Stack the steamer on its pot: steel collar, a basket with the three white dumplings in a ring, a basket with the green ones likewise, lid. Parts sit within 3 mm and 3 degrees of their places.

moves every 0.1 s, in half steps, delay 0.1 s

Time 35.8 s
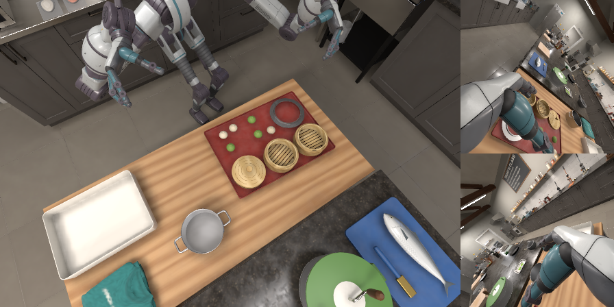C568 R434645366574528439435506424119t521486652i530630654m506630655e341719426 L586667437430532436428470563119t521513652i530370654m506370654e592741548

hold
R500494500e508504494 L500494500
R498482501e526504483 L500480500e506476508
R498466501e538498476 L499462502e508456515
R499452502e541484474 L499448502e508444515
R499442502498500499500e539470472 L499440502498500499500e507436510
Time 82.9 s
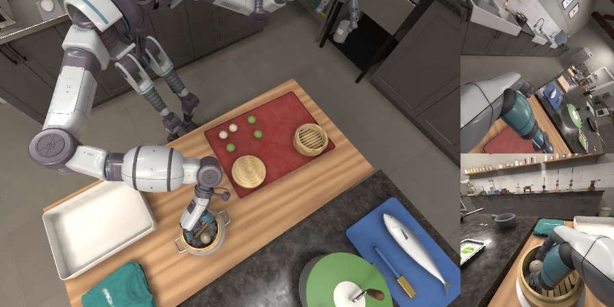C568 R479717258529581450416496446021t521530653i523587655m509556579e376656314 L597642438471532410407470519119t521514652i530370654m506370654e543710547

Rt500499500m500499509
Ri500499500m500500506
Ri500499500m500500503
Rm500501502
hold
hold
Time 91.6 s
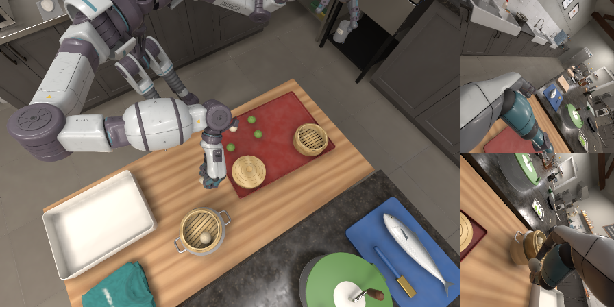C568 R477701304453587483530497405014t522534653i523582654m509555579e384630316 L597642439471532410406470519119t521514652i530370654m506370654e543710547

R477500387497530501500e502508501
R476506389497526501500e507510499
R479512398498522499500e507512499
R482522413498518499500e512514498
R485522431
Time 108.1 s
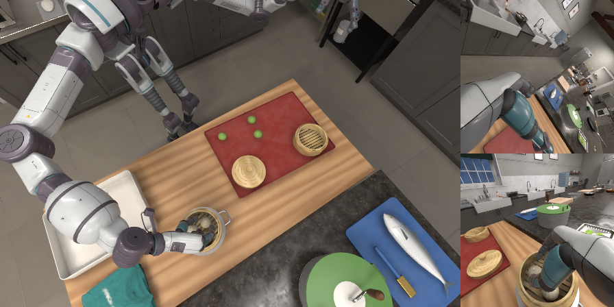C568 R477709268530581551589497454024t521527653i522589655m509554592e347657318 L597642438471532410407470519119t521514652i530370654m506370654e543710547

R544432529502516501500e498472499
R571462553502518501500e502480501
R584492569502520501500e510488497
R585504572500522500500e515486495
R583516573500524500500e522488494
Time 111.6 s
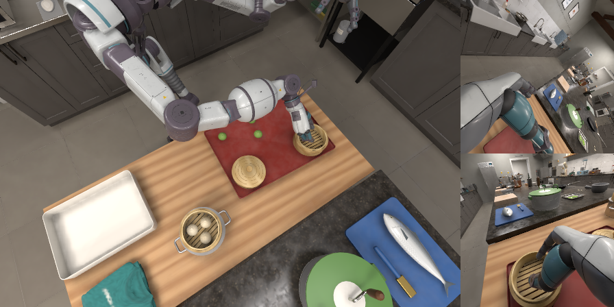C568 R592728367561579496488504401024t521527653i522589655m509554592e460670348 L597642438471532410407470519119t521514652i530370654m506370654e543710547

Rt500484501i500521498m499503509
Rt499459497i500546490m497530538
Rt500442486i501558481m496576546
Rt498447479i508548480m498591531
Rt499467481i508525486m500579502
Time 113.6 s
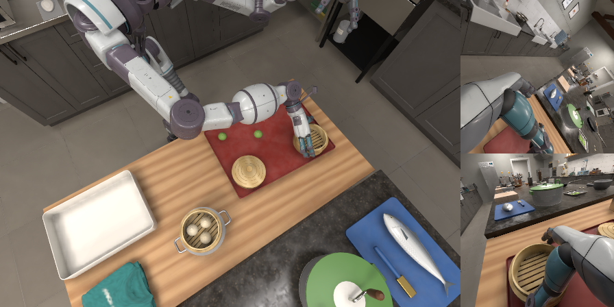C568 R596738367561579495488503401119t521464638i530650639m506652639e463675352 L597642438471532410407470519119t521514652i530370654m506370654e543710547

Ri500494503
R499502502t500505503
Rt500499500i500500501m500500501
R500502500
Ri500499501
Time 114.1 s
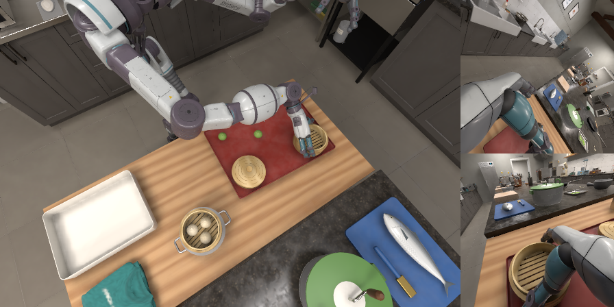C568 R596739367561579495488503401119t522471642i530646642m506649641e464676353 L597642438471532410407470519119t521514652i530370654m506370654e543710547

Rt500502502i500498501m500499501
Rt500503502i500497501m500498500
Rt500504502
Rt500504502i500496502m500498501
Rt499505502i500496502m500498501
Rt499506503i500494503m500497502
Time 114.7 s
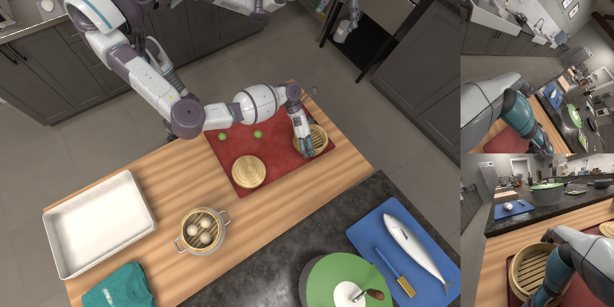C568 R596739367561579495488503401119t522473644i530644643m506647641e464676353 L597642438471532410407470519119t521514652i530370654m506370654e543710547

Rt500507503i500493504m500496503
Rt500508503i500492504
Rt500510503i499491504m500496502
Rt500511504i499490505m500495502
Rt501512504i499489505m500495502
Rt501513505i499488505
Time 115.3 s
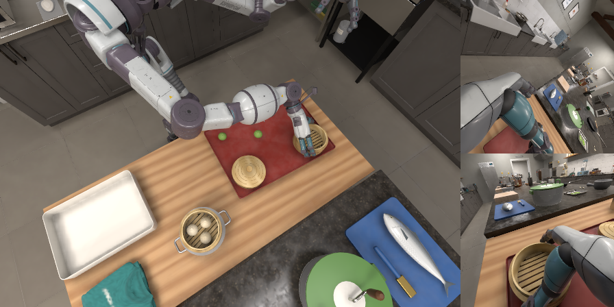C568 R596739367561579494488502401119t521476645i530643645m506644645e464676353 L597642439471532410407470519119t521514652i530370654m506370654e543710547

Rt501515505i499487505m500494503
Rt501516505i499486505
Rt501518505i499485505m500493502
R497480497
R490450492503500499500e489472480
R473428476e472460463
R450426458e455458447
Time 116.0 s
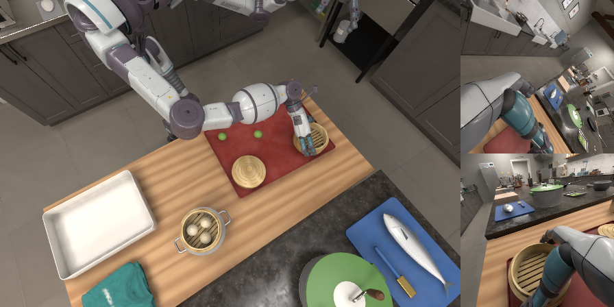C568 R595735366561579494487503401119t522476645i530642646m506642646e463673351 L597643438471532410407470519119t521514652i530370654m506370654e543710547

R434436445502502501500e439464438
R428442438e430468439
R424452437e423472440
R423458434500502500500e419474443
R421464433e418478447
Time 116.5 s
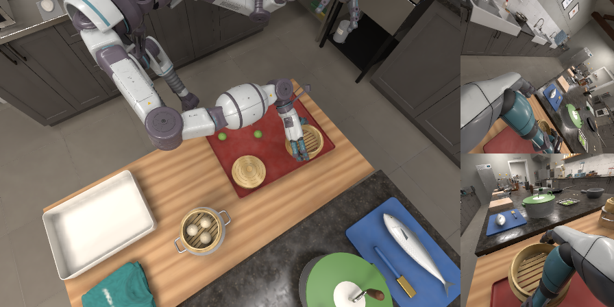C568 R579718353561579494486503401119t522476645i530642646m506642646e447664336 L597642438471532410406470520119t521514652i530370654m506370654e543710547

R421464433e416478451
R420466433499502502500e412480456
R418470432t500519506e411482459
R420472433502502501500e409480463
R419476433502502501500e408486467
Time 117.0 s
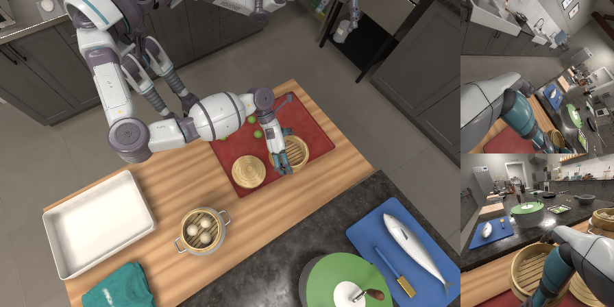C568 R558709335561579492485502401119t522476645i530642646m506642646e424658323 L597642439471532410406470520119t521514652i530370654m506370654e543710547

R420472431500502500500e407484473
R418476432e408486477
R417478434500502500500e406486481
R417482434e407490486
R418478430500502500500e407488490
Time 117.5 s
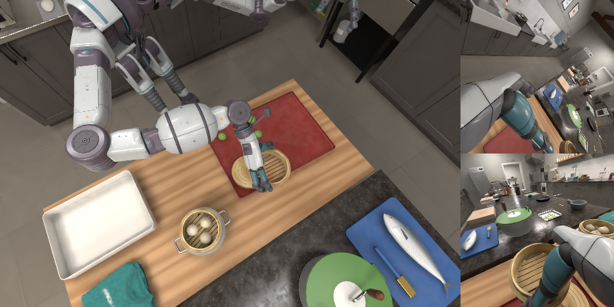C568 R537703317561579492483503402119t521476645i530642646m506642646e399655316 L597643438471532410407470519119t521514652i530370654m506370654e543710547

R417480429500504500500e405490494
R418482432e406492498
R418482432e410492502
R418484432501502503500e412494505
R416486431e415496508
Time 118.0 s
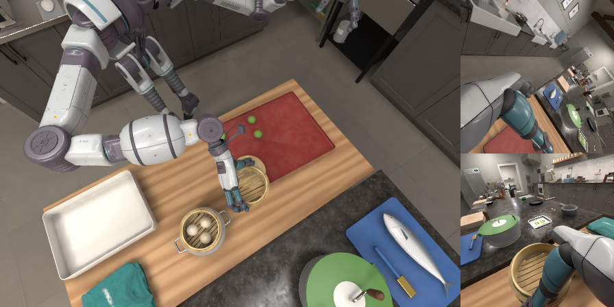C568 R515698298561579490481503402119t521476645i530642646m506642646e374652314 L597642439471532410406470520119t521514652i530370654m506370654e543710547

R416484431500502500500e413494512
R416490431e414496515
R416488431498502499500e417498518
R418488432e425498519
R422490436500502500500t502520506i498487505m501494502e429498521
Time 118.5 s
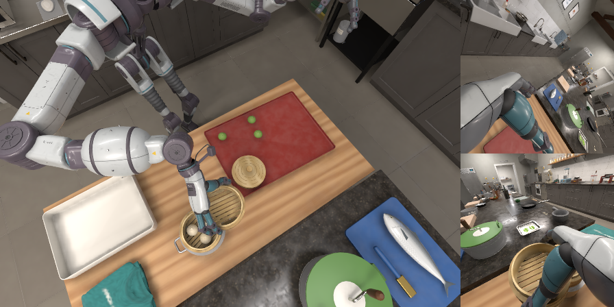C568 R493695280560579490479503402119t521476645i530642646m506642646e351651317 L597643438471532410407470519119t521514652i530370654m506370654e543710547

R428496443e438500520
R443496453
R454500464500502500500
R472498478
hold
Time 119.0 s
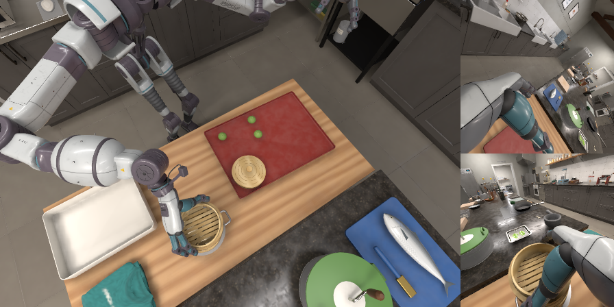C568 R476693266560579489478503402119t522476645i529642646m506643646e336651322 L596642438471532410407470519119t521514652i530370654m506370654e543710547

R500500500
hold
hold
R502514501498500499500t499520506
R504532500496500500500
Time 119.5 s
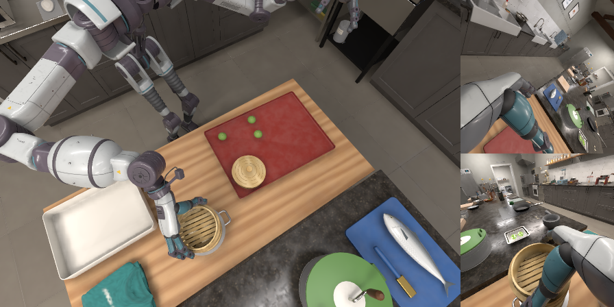C568 R475693264560579489478503402119t522476645i529642646m506642646e335651322 L597642438471532410407470519119t521514652i530370654m506370654e543710547

R504544500496500500500
R504544500496500500500
R502540501
R499530502
R498518499
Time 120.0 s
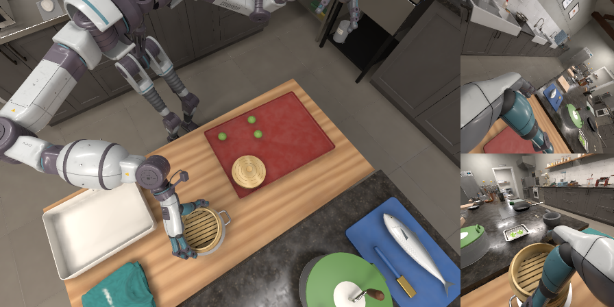C568 R476703264560579487478500402119t521476645i529642646m506643646e336654322 L597642438471532410407470519119t521514652i530370654m506370654e543710547

hold
R500500500
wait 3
R502502501t499519506i499488504m501494501
Rt500508503i500495502m500498501
Rt500499500i500501500m500501500
Rt499499500
Rt500499499i500500499m500501499
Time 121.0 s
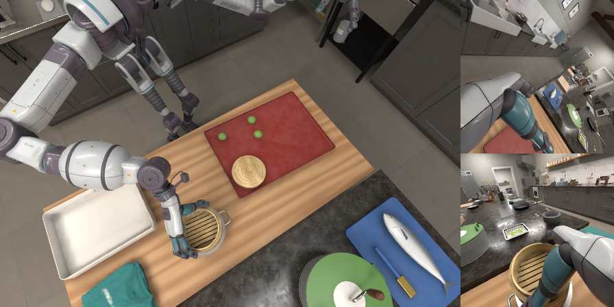C568 R476706265560579487478500402119t522475645i530644645m506644646e336654322 L597642438471532410407470519119t521514652i530370654m506370654e543710547

Ri500500499
Rt501498498i500502498m500502498
Rt501494497i500506495m500505495
Rt498493496i500506495m500505496
Rt499494497i500504497
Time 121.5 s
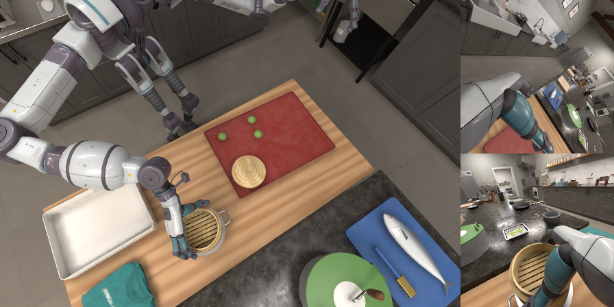C568 R476706265560579487478500402119t522470642i530647642m506648642e337654322 L597642439471532410407470519119t521514652i530370654m506370654e543710547

Ri500501500m500501500
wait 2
R500472500
R500442500
R499432502e493480501
R499442502
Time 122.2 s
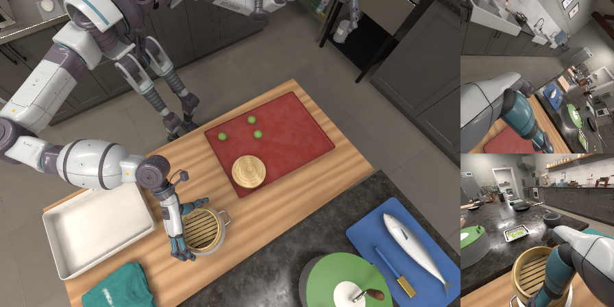C568 R476700264560579486478500402119t521466640i530650641m506650641e336653322 L597642438471532410407470519119t521514652i530370654m506370654e543710547

R500464500
R501488498
hold
hold
hold
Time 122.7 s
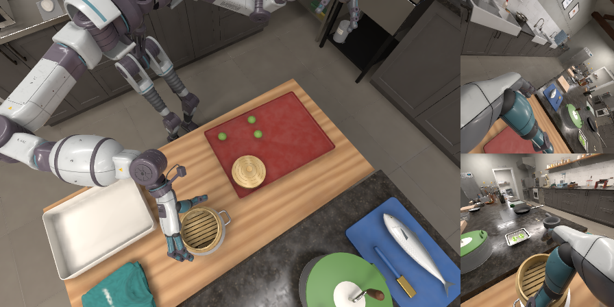C568 R476692264560579486478500402119t521466640i530650641m506650641e336651322 L597642438471532410407470519119t521514652i530370654m506370654e543710547

Rt500502502i499497502m500491502
Rt503507506i496491507m500456502
Rt499514509i493482511m501420480
Rt499517509i493484509m502420458
Rt502514507i496488506m503449452
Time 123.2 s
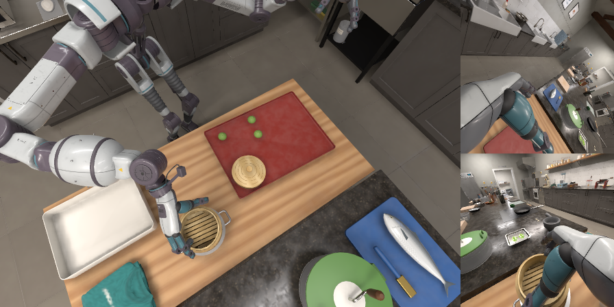C568 R476692264560579486478500402117t522475647i524638649m505587635e336651322 L597642438471532410407470519119t521514652i530370654m506370654e543710547

Rt502508503
Rt500504501
Rt498501500m500499496
Rm500500498
hold
hold
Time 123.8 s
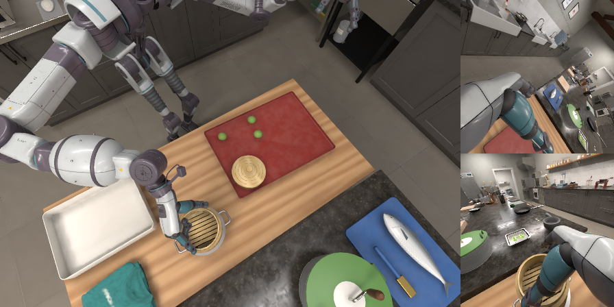C568 R476692264560579486478500402085t521486652i522630653m508555593e336651322 L597642438471532410407470519119t521514652i530370654m506370654e543710547

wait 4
R514490529500498500500t500507502i500498501
R532480560500494500500t500511502i500495502
R545480585500492500500t500513501i499492502
R551490597499490502500t500513500i499490501
R554504600499488502500t500510499i500489500e533496488
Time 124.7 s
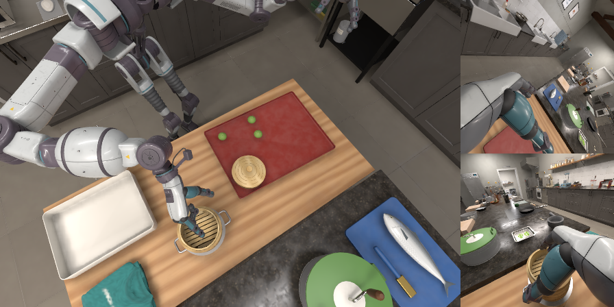C568 R482689278561579489482500402070t522498654i521623655m508555593e338651321 L597642439471532410407470519119t521514652i530370654m506370654e543710547

R552516599499488502500t500510500i500490500e538496487
R551526597499488502500t500510500i500490500e542502487
R549534596499486502500t500511500i500490500e548508487
R550542594500486500500t500511500i500489500e548510487
R550546594502484501500t500510500i500489500e550514488
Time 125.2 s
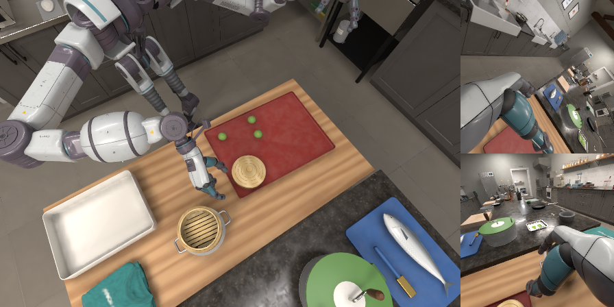C568 R495695304560580494493498400046t522514653i521606655m508555593e349651318 L597642438471532410407470519119t521514652i530370654m506370654e543710547

R549548591499484502500t500502500i500489500e552518489
R545554590499486502500t500501500i500495500e558518489
R546554588500486500500t500502500i500495500e564518492
R547556586499486502500e566524492
R546556588499484502500t500501500e571526496
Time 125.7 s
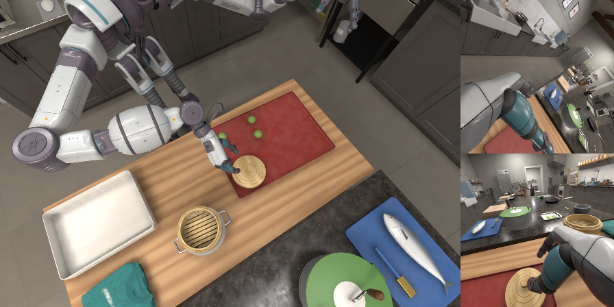C568 R508708329560580502506497400033t522521653i522595655m508554593e365656315 L597642438471532410407470519119t521514652i530370654m506370654e543710547

R546558588499484502500t500508499i501490499m500500497e570530498
R546558588500486500500t500499500i500499500m501500500e575530501
R546556588500488500500t500500501i500501500m500500501
R545556590500488500500t500497500m500500502
R546550588500490500500e583536512
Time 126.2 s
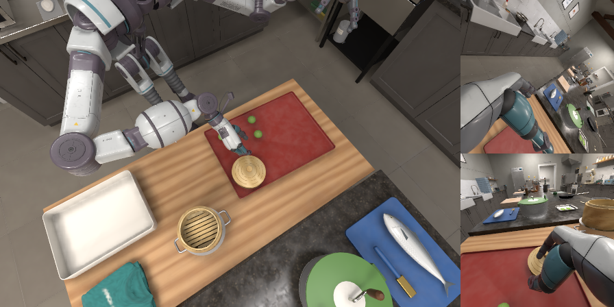C568 R520723353558581508519497402030t521523653i522592655m509554593e384664315 L597642438471532410407470519119t521514652i530370654m506370654e543710547

R543544585500492500500e583530514
R540536577499492502500e578526516
R533530563e563526515
R526518547e549520513
R513510527e527508507
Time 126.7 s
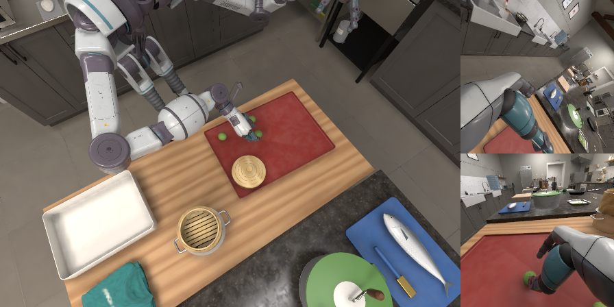C568 R530733373557581512525496403031t522522653i522593655m508554593e405672319 L597642439471532410407470519119t521514652i530370654m506370654e543710547

Re508502501
hold
hold
R504514502
R507530503500498500500
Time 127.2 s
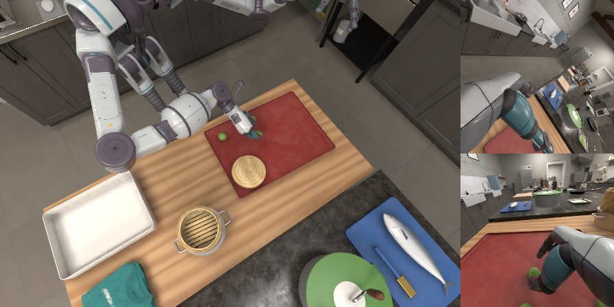C568 R531734375557581512525496403031t522522653i522593655m508554593e409673320 L596642438471532410407470519119t521514652i530370654m506370654e543710547

R509536504
R510532502e509514506
R508528501e510510506
R506524502e509510506
R504514502
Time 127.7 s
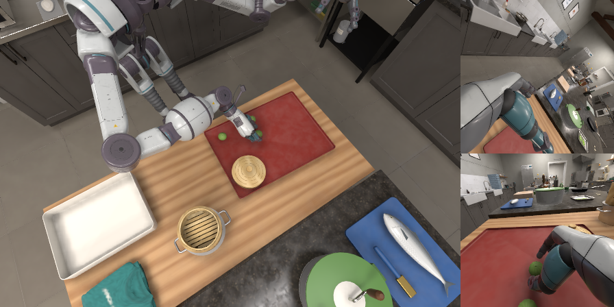C568 R533743376557581512526497404031t522522653i522593655m508554593e411677321 L597642438471532410406470519119t521514652i530370654m506370654e543710547

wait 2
Rt500502500i500498500
Rt500506500i500495500
Rt500509500i501492500
Rt500511500i501490500
Rt500501500i500498500m500500499
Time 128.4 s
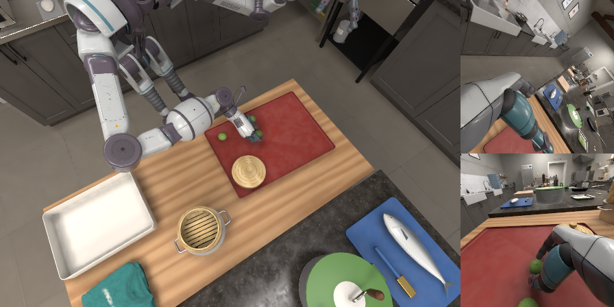C568 R533744376557581512526497404024t522527653i522589655m508554593e411678322 L597642438471532410407470519119t521514652i530370654m506370654e543710547

Rt500503500i500496499m500500497
Rt501506499i501493498m500499496
Rm500500496
Rt501508499i501492499m500500496
Rm500500496
